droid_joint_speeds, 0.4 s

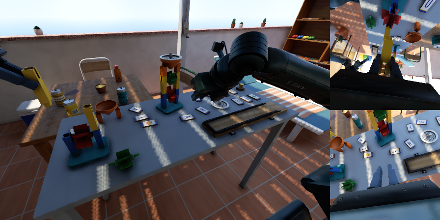R joints 88 74 -62 132 -108 89 58, 439 -291 224, 65 -3 -76, -5 -100 0, 17. L joints 86 33 -45 66 -73 100 133, 552 150 302, 2 -73 -69, 100 3 0, 25. Torso joints 336. Base. Head -23 34. Camera 111 -34 442, 76 -32 -56, -39 -92 0

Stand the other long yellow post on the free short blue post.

[0.00, 0.00, 0.00, 0.00, 0.00, 0.00, 0.00, 0.84, -0.09, 0.04, 0.00, 0.07, -0.01, -0.05, -0.02, 0.99, 0.000, 0.000, 0.000, 0.000, 0.00, 0.00]
